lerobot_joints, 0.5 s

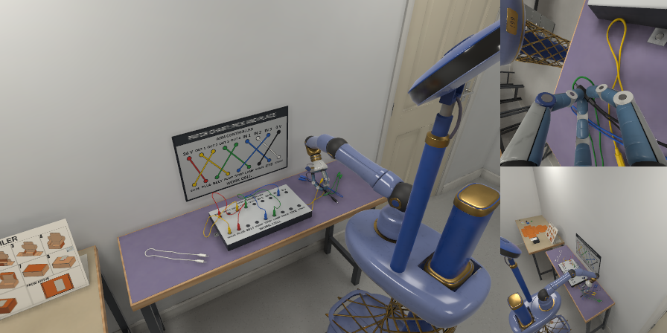R joints -4 74 -33 54 31 102 -8, 504 -61 72, -65 20 -74, 70 -23 -68, 6, tips 0 -8 144, 13 6 145, -10 4 144. Torso joints 592. Base. Camera -408 974 1157, 69 -44 -57, -57 -82 -6
{"j1.pos": -3.8, "j2.pos": 74.5, "j3.pos": -33.1, "j4.pos": 54.2, "j5.pos": 30.8, "j6.pos": 102.3, "j7.pos": -7.9, "grip.pos": 4, "thumb_x.pos": 0.0, "thumb_y.pos": -8.2, "thumb_z.pos": 144.0, "index_x.pos": 13.1, "index_y.pos": 5.7, "index_z.pos": 144.9, "middle_x.pos": -10.1, "middle_y.pos": 3.5, "middle_z.pos": 144.3, "t1.pos": 592.4, "forward.pos": 0.0, "left.pos": 0.0, "turn_left.pos": 0.0}

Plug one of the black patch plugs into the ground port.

{"j1.pos": -4.2, "j2.pos": 56.3, "j3.pos": -32.4, "j4.pos": 80.2, "j5.pos": 36.3, "j6.pos": 77.3, "j7.pos": -33.2, "grip.pos": 0, "thumb_x.pos": 0.0, "thumb_y.pos": -7.7, "thumb_z.pos": 143.8, "index_x.pos": 7.6, "index_y.pos": 4.1, "index_z.pos": 142.7, "middle_x.pos": -5.7, "middle_y.pos": 3.1, "middle_z.pos": 142.3, "t1.pos": 592.5, "forward.pos": 0.0, "left.pos": -0.1, "turn_left.pos": 0.0}
